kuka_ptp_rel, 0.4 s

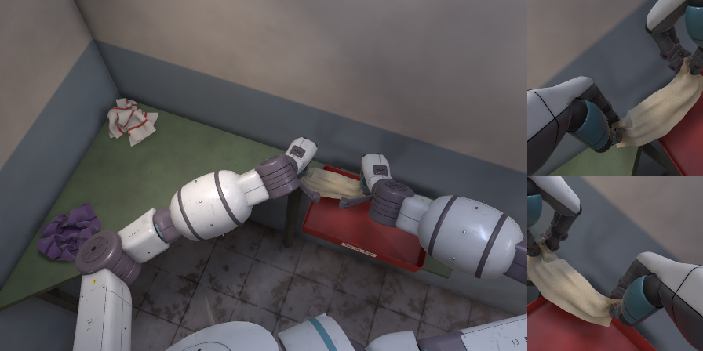R joints 83 108 -75 139 37 -58 82, 479 -538 158, 10 -9 -99, 87 -48 13, 0, tips 18 45 152, 28 64 155, 6 54 151. L joints 91 -4 -76 98 33 -77 45, 591 -394 152, 11 -7 -99, -67 73 -12, 0, tips 20 -43 153, 28 -64 155, 6 -59 152. Torso joints 453. Base. Camera 111 -87 1286, 40 -16 -90, -38 -92 0

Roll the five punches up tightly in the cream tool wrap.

R: PTP_REL {A1 0.74, A2 7.52, A3 -7.79, A4 0.76, A5 -11.11, A6 6.11, A7 6.45}
L: PTP_REL {A1 6.89, A2 -3.56, A3 -10.06, A4 -1.60, A5 -0.77, A6 7.88, A7 9.79}
